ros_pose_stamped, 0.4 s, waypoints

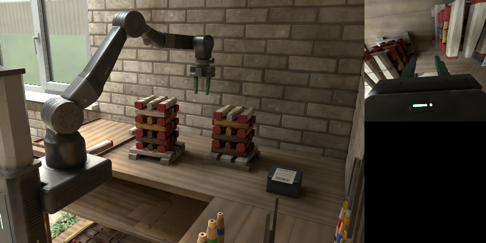R 645 -280 331, -4 0 -100, 2 -100 0, 47. Base. Camera -689 -893 625, 84 45 -29, 48 -88 1
pose: {position: {x: 0.6451, y: -0.2798, z: 0.3308}, orientation: {x: 1.000, y: 0.010, z: -0.021, w: 0.001}}
gripper: {position: 0.0472}
base: {forward: 0.0000, left: 0.0000, turn_left: 0.000}

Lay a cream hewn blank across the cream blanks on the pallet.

pose: {position: {x: 0.6023, y: -0.1305, z: 0.3421}, orientation: {x: 0.997, y: 0.006, z: -0.079, w: 0.001}}
base: {forward: 0.0000, left: 0.0001, turn_left: 0.000}
